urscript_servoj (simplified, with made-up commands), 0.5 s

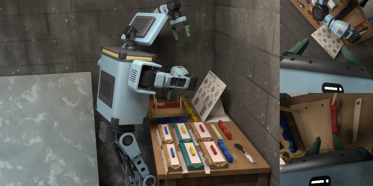R joints 85 2 -85 89 80 -92 106, 364 83 118, -12 4 -99, 34 94 0, 40. L joints 142 -1 -74 61 118 -103 83, 383 -81 589, 14 -25 -96, -13 96 -27, 110. Torso joints 502. Base. Camera -777 -1731 877, 42 85 -32, 89 -46 -5
right: servoj([1.4824, 0.0262, -1.4833, 1.5481, 1.4043, -1.6056, 1.8490])
right: rq_move(163)
left: servoj([2.4728, -0.0190, -1.2942, 1.0606, 2.0514, -1.8002, 1.4499])
left: rq_move(0)
set_torso([0.502])
set_base([0.000, 0.000, 0.0000])

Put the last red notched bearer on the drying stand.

right: servoj([1.4733, 0.3686, -1.4919, 1.9017, 1.4339, -1.6420, 1.5294])
left: servoj([2.4755, -0.0204, -1.2939, 1.0589, 2.0513, -1.8016, 1.4497])
set_base([0.000, 0.000, -0.0001])
